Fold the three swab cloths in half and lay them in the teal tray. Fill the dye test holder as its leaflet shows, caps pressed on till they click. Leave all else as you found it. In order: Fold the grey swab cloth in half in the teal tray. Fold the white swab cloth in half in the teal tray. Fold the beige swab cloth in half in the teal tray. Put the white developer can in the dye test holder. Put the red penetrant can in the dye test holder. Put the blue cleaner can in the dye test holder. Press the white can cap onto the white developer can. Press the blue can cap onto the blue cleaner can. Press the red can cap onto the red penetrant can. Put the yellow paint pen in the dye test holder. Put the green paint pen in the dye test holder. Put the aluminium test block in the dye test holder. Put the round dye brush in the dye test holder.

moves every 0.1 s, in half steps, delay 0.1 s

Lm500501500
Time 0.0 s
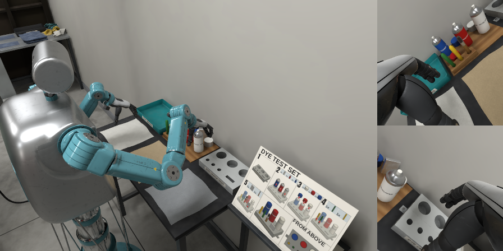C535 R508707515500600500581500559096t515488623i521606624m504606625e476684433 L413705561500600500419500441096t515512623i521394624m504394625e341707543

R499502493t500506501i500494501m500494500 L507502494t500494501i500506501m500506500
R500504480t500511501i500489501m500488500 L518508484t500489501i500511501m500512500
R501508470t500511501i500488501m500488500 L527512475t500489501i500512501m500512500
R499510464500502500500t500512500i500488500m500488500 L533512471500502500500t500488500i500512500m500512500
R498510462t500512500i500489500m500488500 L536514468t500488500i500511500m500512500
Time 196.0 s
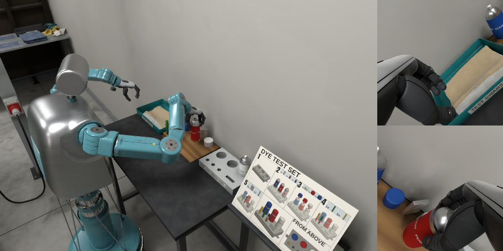C535 R506721561500600500585500553044t515516625i521576625m504576625e476693478 L411712630512599507415514449033t515477624i521429625m504429625e321681649

R545496445500510500500e501488457
R547494445500510500500e499490459
R547494445500510500500e498492463
R547494445500510500500
R549496446500510500500
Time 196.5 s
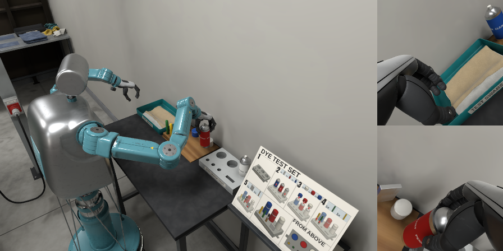C535 R518720546500600500590500544044t515516625i521575625m504576625e476691467 L411712630512599507415514449033t515477624i521429625m504429625e321681649

R551496448498508500500
R550498450498508500500
R550498452500508500500
R550500452500510500500
R549498454500508498500
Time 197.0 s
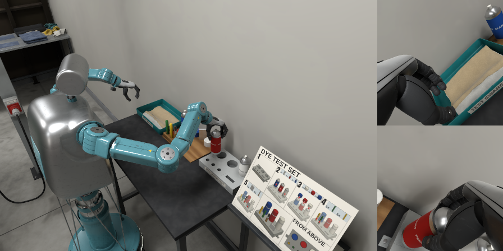C535 R532719532500600499593501537044t515516625i521575625m504576625e475690461 L411712630512599507415514449033t515477624i521429625m504429625e321681649

R547498457500508498500
R546500459500508500500
R544500461500508500500
R539498464500506498500
R534500469500506498500
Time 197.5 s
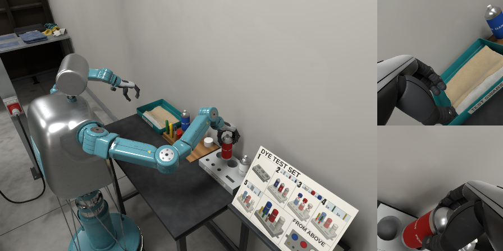C535 R544720521500600500595500531044t515516625i521575625m504576625e475689460 L411712630512599507415514449033t515477624i521429625m504429625e321681649

R529506474e502492498
R518516484498502500500
R509520490
R503514497500502500500
hold
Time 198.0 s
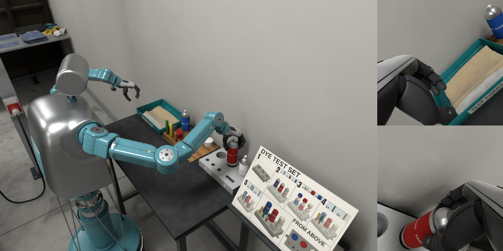C535 R548723517500600499596500528044t515516625i521575625m504576625e474689459 L411712630512599507415514449033t515477624i521429625m504429625e321681649

hold
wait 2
R502504500
R502512500
R502518500
R500520500
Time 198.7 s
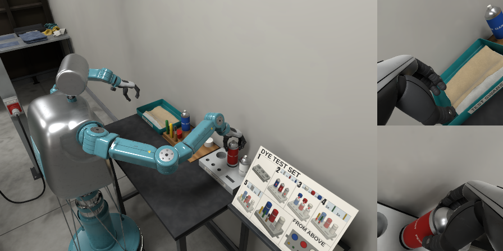C535 R549725517500600499596500528044t515516625i521575625m504576625e474690459 L411712630512599507415514449033t515477624i521429625m504429625e321681649

R500522500
R500522500
R500522502
R500520500
R500518500
